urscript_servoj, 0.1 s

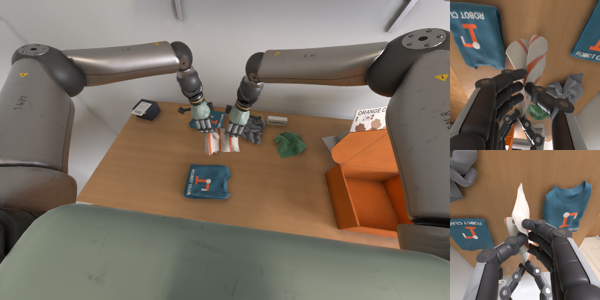R joints 102 9 -116 81 -55 22 -13, 563 36 1036, -6 24 -97, -100 -1 6, 0, tips 0 -6 143, 23 4 145, 0 12 147, -23 6 145. L joints 95 34 -103 89 -71 14 -33, 569 142 1038, -5 -23 -97, 100 0 -5, 1, tips 0 8 144, 23 -8 146, 0 -11 146, -23 -8 146. Torso joints 852. Base. Head 7 57. Camera 126 10 1565, 53 7 -84, 13 -99 0
servoj([1.7865, 0.1574, -2.0174, 1.4201, -0.9647, 0.3861, -0.2339]) # right
rq_move(255) # right
set_thumb([0.000, -0.006, 0.143]) # right
set_index([0.023, 0.004, 0.145]) # right
set_middle([0.000, 0.012, 0.147]) # right
set_ring([-0.023, 0.006, 0.145]) # right
servoj([1.6619, 0.5940, -1.7921, 1.5482, -1.2410, 0.2480, -0.5837]) # left
rq_move(253) # left
set_thumb([0.000, 0.008, 0.144]) # left
set_index([0.023, -0.008, 0.146]) # left
set_middle([0.000, -0.011, 0.146]) # left
set_ring([-0.023, -0.008, 0.146]) # left
set_torso([0.852])
set_base([0.000, 0.000, 0.0000])
set_head([0.1289, 0.9992])

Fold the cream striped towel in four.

servoj([1.7666, 0.0685, -2.0558, 1.2500, -0.9429, 0.4381, -0.2788]) # right
set_thumb([0.000, -0.002, 0.141]) # right
set_middle([0.000, 0.005, 0.145]) # right
servoj([1.6571, 0.5644, -1.8209, 1.4181, -1.2217, 0.2686, -0.6814]) # left
rq_move(254) # left
set_thumb([0.000, 0.006, 0.143]) # left
set_index([0.023, -0.007, 0.145]) # left
set_middle([0.000, -0.008, 0.145]) # left
set_ring([-0.023, -0.007, 0.145]) # left
set_base([0.000, 0.000, 0.0005])
set_head([0.1300, 0.9983])
